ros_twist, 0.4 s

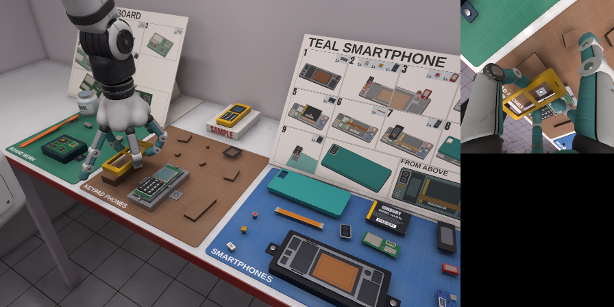R 466 -37 55, 1 1 -100, -24 -97 -1, 51, tips 0 -34 136, 98 -32 140, 20 27 134, -19 27 134, -104 -34 137. Camera -36 -399 472, 78 22 -58, 26 -96 -1

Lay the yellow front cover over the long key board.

twist: {linear: {x: -0.039, y: -0.149, z: -0.027}, angular: {x: 0.05, y: 0.00, z: -0.07}}
gripper: {position: 0.036}
thumb: {thumb_x: 0.000, thumb_y: 0.000, thumb_z: 0.000}
index: {index_x: 0.000, index_y: 0.000, index_z: 0.000}
middle: {middle_x: 0.000, middle_y: 0.000, middle_z: 0.000}
ring: {ring_x: 0.000, ring_y: 0.000, ring_z: 0.000}
little: {little_x: 0.000, little_y: 0.000, little_z: 0.000}
